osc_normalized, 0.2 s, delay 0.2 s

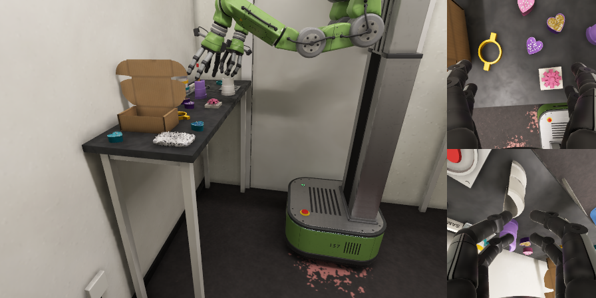R 560 -9 911, 29 28 -91, -68 73 1, 22, tips 18 -19 147, 18 19 147, -18 19 147, -18 -19 146. L 599 252 950, 42 5 -91, -14 -98 -11, 126, tips 18 74 147, 18 -74 147, -18 -74 147, -18 74 147. Base. Camera 274 1233 1115, 22 -87 -43, -97 -24 -3

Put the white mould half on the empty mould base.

[0.006, 0.004, -0.031, 0.000, 0.000, 0.000, 0.65, 0.000, 0.000, 0.000, 0.000, 0.000, 0.000, 0.000, 0.000, 0.000, 0.000, 0.000, 0.000, 0.000, 0.000, 0.000, 0.000, 0.000, 0.000, -1.00, 0.000, 0.000, 0.000, 0.000, 0.000, 0.000, 0.000, 0.000, 0.000, 0.000, 0.000, 0.000, 0.000, 0.000, 0.000]
